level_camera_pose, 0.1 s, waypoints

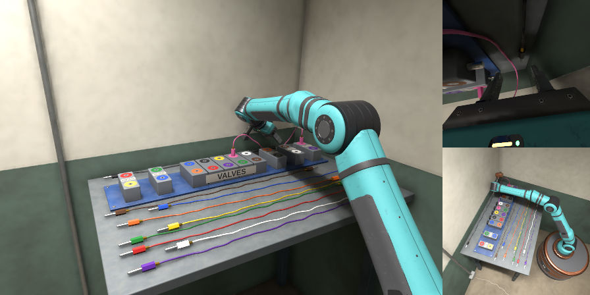R 239 393 1274, 59 68 43, -57 -2 82, 60. Base. Camera 452, 0 32 95, 100 0 0
R560598569559568543443498582060 B500500500

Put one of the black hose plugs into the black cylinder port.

R560602571555567550437494577032
